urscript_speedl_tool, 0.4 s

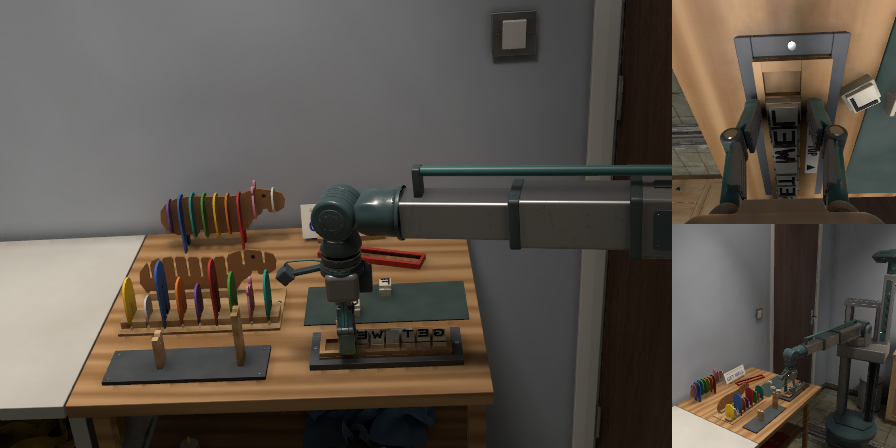R -44 852 1284, 0 100 0, 4 0 100, 44. Camera 891, -3 45 89, 100 7 0

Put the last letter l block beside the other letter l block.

speedl(in_tool([0.000, -0.002, -0.017, 0.00, 0.00, 0.00]), a=5)
rq_move(138)
